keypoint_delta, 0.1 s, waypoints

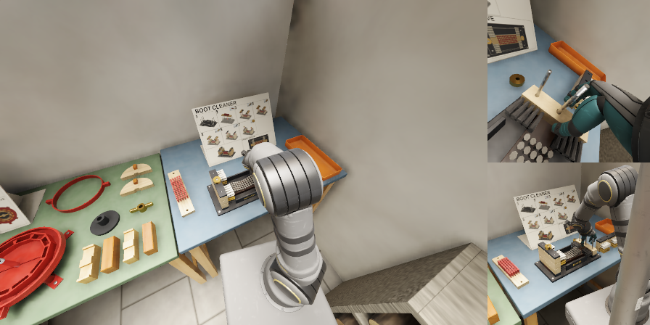R 105 589 478, -9 98 19, 90 0 43, 44, tips 13 11 104, 20 67 105, 5 67 105. Base. Camera 658, 0 74 68, 100 0 0

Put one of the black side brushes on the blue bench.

R500518501511501504490501494t500506500i500495500m500495500 B501500499
